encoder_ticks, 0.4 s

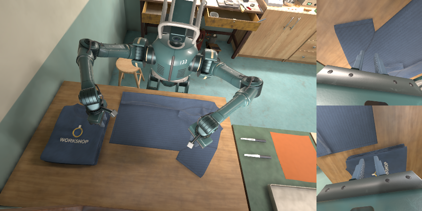R joints 125 40 -120 76 -63 91 -66, 529 -287 982, 0 0 -100, 100 9 1, 28. L joints 117 33 -114 83 -67 85 -4, 521 184 927, -1 0 -100, -75 -66 0, 29. Torso joints 265. Base. Camera 813 -7 1663, -54 -3 -84, -17 98 7
3475,2508,679,2917,1328,3081,1299,28,3374,2418,755,2988,1290,3018,1997,29,265,0,0,2048

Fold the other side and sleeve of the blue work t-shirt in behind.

3440,2493,679,2914,1317,3047,1309,28,3331,2396,761,2881,1275,3025,1858,29,265,0,0,2048
